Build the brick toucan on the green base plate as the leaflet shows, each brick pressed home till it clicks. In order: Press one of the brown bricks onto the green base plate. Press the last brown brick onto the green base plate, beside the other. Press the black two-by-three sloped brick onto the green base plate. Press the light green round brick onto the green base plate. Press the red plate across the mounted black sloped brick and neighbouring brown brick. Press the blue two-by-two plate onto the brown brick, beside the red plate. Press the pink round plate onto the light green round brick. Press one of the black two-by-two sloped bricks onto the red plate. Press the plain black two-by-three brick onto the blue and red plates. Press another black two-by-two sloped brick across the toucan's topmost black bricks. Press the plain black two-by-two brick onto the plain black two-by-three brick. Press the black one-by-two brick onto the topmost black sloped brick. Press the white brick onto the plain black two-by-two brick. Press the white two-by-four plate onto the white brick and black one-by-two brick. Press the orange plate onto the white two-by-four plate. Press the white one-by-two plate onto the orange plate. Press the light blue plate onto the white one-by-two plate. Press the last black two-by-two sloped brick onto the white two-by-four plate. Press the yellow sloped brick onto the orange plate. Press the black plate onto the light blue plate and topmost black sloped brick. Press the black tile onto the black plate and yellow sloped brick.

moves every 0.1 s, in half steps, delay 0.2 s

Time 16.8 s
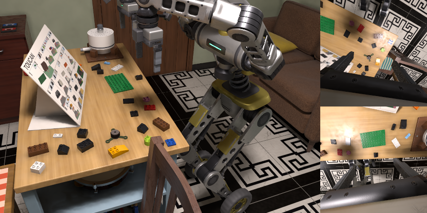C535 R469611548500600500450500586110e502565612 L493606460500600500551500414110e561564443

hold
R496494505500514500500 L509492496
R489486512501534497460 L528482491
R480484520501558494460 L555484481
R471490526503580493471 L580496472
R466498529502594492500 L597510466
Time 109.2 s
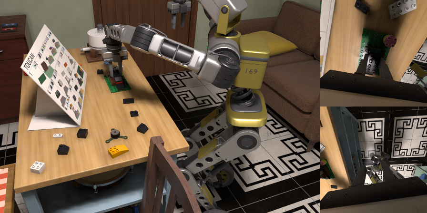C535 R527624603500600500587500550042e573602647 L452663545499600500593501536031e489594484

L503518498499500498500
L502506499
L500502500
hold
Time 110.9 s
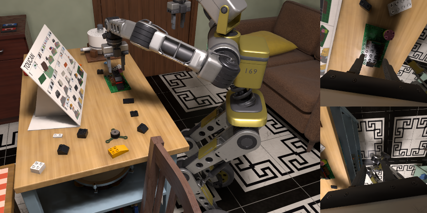C535 R527624603500600499587500550042e573602647 L455654539500600500592500539052e489589480

L548502379499474498500e526466378
L546504377499472498500e534476380
L548504376500470500500e543484382
L549506377500468500500e546504377
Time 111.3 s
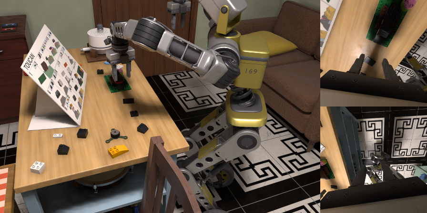C535 R527624603500600499587500550042e573602647 L464651514500600500584500554052e493578454

L548506379499468498500e547532374
L546508377499470498500e556552373
L546508377499472498500e568566377
L548510379499474498500e579576387
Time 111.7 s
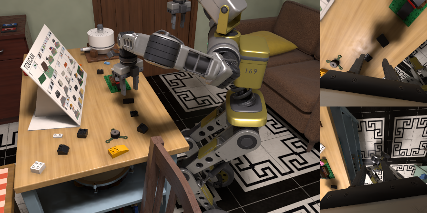C535 R527624603500600499587500550042e573602647 L474652488500600500569500572052e503579428

L544518388499476498500e583586403
L537524400499480498500
L527530428497488499500
L516530459497494499500
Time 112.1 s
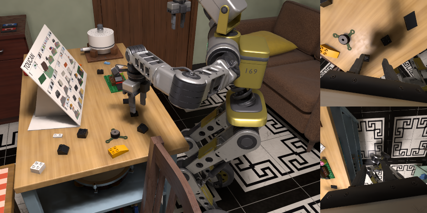C535 R527624603500600499587500550042e573602647 L484655463500600501555499584052e520595403

L507522481
hold
hold
hold
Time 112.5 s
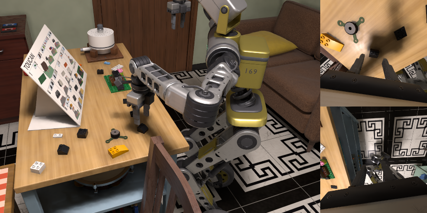C535 R527624603500600500587500550042e573602647 L487660455500600500551500586052e529604396

L500526500500496500500
L500550500
L503554501
L501544502500498500500
